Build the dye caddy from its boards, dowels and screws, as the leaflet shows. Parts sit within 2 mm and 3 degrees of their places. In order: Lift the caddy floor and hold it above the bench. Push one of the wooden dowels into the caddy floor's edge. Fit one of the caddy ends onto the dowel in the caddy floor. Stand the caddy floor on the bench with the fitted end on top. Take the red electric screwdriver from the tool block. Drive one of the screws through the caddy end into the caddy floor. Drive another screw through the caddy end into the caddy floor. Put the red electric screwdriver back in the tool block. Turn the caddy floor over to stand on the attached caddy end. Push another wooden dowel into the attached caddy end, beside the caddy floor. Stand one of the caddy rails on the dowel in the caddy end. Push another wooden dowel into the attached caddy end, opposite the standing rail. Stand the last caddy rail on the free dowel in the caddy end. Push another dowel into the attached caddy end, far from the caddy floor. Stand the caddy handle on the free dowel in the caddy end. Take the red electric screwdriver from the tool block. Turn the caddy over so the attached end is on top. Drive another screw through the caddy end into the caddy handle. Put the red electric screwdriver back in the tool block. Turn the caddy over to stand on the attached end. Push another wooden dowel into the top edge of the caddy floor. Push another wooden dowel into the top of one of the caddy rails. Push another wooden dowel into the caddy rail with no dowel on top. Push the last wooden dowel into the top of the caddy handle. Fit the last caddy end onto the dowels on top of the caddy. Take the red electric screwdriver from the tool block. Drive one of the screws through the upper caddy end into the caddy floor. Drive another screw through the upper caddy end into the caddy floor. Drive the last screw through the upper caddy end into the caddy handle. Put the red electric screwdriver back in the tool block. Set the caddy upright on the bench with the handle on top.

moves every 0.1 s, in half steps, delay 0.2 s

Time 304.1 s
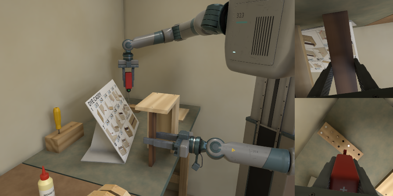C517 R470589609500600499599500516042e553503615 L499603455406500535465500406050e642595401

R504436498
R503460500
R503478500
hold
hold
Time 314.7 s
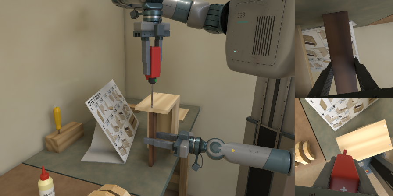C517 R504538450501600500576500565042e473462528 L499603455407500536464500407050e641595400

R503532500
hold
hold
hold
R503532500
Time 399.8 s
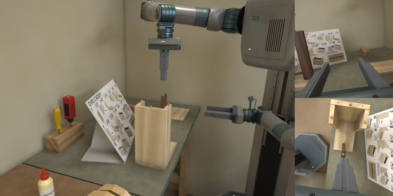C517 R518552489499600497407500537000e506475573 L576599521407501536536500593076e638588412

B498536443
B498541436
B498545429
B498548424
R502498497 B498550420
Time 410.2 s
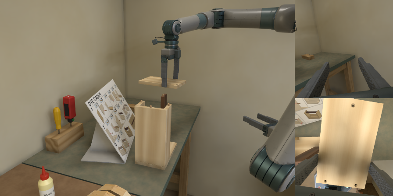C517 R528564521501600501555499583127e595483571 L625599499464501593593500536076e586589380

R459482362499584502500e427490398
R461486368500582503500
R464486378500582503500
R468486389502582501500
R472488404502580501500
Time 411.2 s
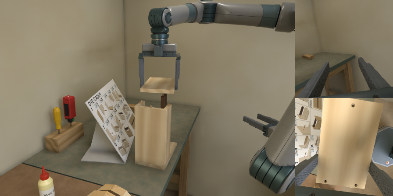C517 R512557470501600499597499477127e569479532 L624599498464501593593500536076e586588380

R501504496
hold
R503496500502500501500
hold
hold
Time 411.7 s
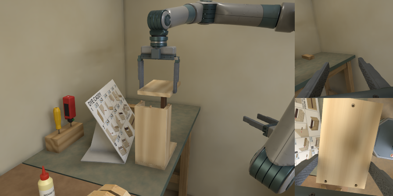C517 R511559467500600499595499468127e568479529 L624599498464501593593500536076e586588380

R498504489501502498500
R492512477
R488522466500504500500
R486526465502504501500
R492528474
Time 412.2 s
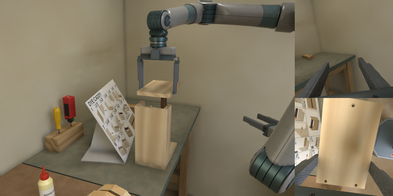C517 R510560466501600500594499467127e567480527 L625599498464501593593500536076e586588380

R498526486
R502524497
R503520502
R503518502
R503516502
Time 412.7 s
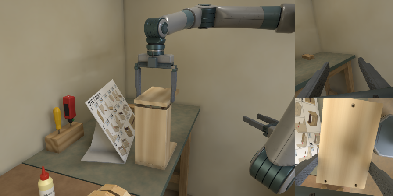C517 R508566460500600500594500465127e565485522 L624599498464501593593500536076e586588380

R503518502
hold
hold
R504522501
R504526501
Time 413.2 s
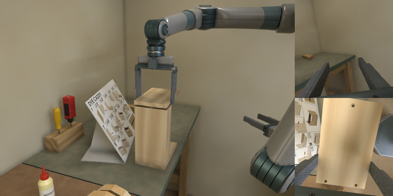C517 R508567461500600500594500465127e565486522 L625599498464501593593500536076e586588380

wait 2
R503516502
R503504502
R503494502
R504484501
R504482501
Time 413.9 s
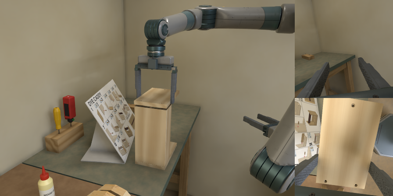C517 R508567461500600500594500465127e565486522 L625599498464501593593500536076e586588380

hold
hold
hold
hold
hold
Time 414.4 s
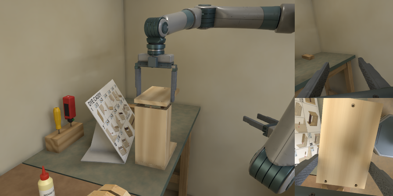C517 R508565461500600500594500465127e565485522 L624599498464501593593500536076e586588380

hold
R503496502
R505496504
hold
hold
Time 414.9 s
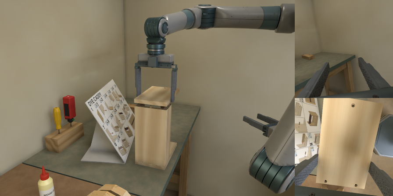C517 R508565461500600500594500465127e566485522 L624599498464501593593500536076e586588380

hold
R505502504
R504508505
R504514505e502506501
R503516502e500508497
R504514501e500510497
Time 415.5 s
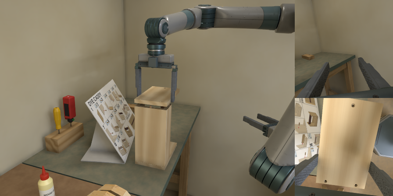C517 R508566461500600500594500465127e566485523 L624599498464501593593500536076e586588380

R504516501e500514497
R503518502e500514497
Re500510497
hold
hold
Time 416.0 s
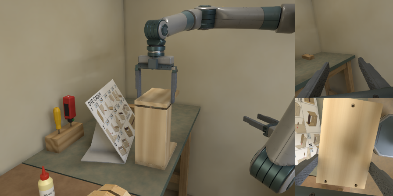C517 R508567462501600499594499465127e566486523 L625599498464501593593500536076e586588380

hold
R503522502
R503526502
hold
hold
hold
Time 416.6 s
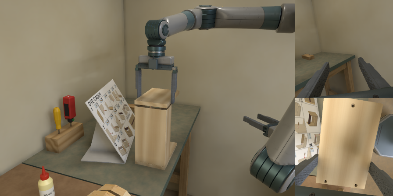C517 R508567462500600499594500465127e566486523 L625599498464501593593500536076e586588380

R503516502
R503504502
R503492502
R503484502
R504482501
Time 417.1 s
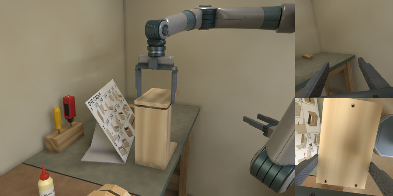C517 R508567462500600499594500465127e566486523 L624599498464501593593500536076e586588380

R507484500
hold
hold
hold
R501488498
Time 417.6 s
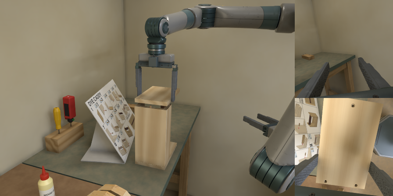C517 R509565462500600500594500465127e566484523 L625599498464501593593500536076e586588380

R503476500
R509466514500498500500
R517466528500496500500e512480531
R518472536e512480534
R517480530e511486528
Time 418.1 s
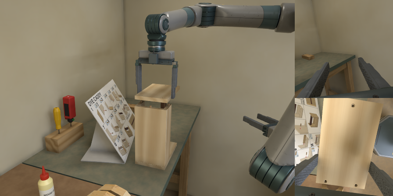C517 R509562463500600500594500466127e566483524 L624599498464501593593500536076e586588380

R510486520501498498500e506494515
Re502500504
hold
hold
hold
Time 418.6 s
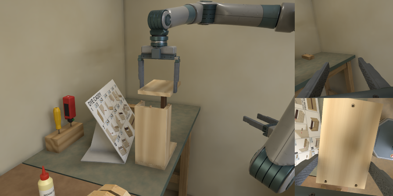C517 R511559468500600500595499467127e568480530 L624599498464501593593500536076e586588380

R498504489502502501500
R494512475
R488522463502504501500
R486528462
R491528476502504501500
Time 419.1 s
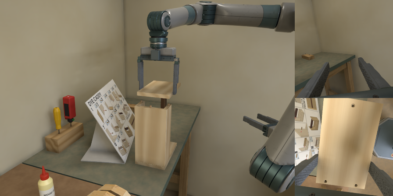C517 R510560465500600500594500467127e567480528 L625599499464501593593500536076e586588380

R497528488
R501524498
R504520501e498510493
R504518501
R504514501
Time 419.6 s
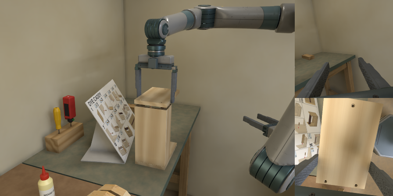C517 R508567461500600500594500465127e566485522 L624599498464501593593500536076e586588380

R503512500
hold
R503512500
hold
hold
R503516500
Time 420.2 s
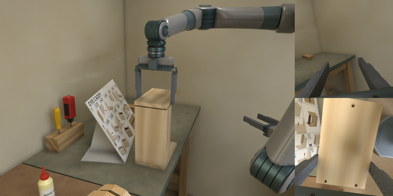C517 R508568461500600501594500465127e565485522 L625599498464501593593500536076e586588380

R503522500
R503528500
R503534500
R503538500
R503540500
R503540500
R504536501501500498500
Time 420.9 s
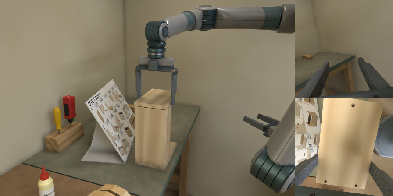C517 R508569461499600501594501465128e565486521 L625599498464501593593500536076e586588380

hold
hold
R504514501
R504502501501500498510
R504498501
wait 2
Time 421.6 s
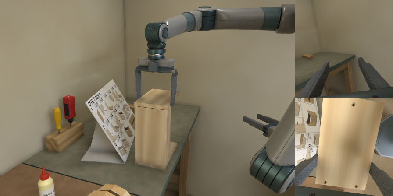C517 R508570461500600500594500465128e565487522 L624599498464501593593500536076e586588380

hold
R504488501
R503480500
R503470500
R503464500
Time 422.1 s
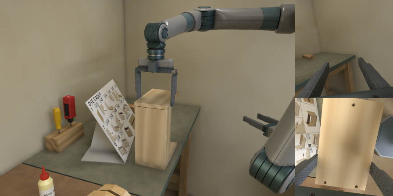C517 R508570461500600501594500465128e565487522 L624599498464501593593500536076e586588380

R505464504
R505466506500500500460e502480504
R507480510499500502460e503482510
R508494516499500502460e504496515
R508502513500500500460e505502514
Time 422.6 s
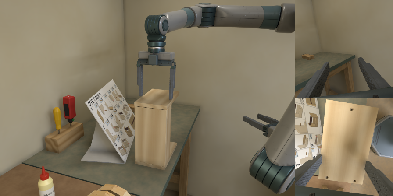C517 R508563462500600501594500465098e566483523 L625599498464501593593500536076e586588380

R506502509500500500460
R503508502500500500460
R503518500500500500467
R503524500
R503528500
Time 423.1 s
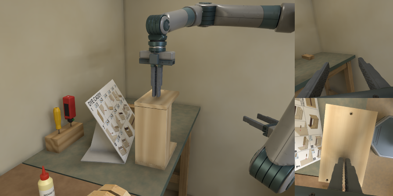C517 R509563464500600500594500465000e567482525 L624599498464501593593500536076e586588380

R503530500
R503540500
R503550500
R503556500
R503556500
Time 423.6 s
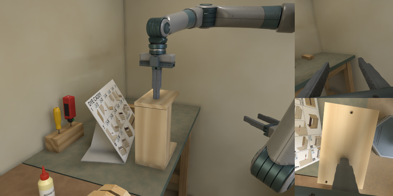C517 R509565464499600500594501465000e566484525 L625599498464501593593500536076e586588380

hold
hold
R503538500
R503518500
R501490498e500488500
R501464496e501472498
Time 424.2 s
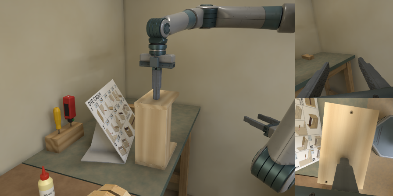C517 R509566464499600500594501465000e566485524 L625599498464501593593500536076e586588380

R498448489
R502446481
R502466484
R502484491
hold
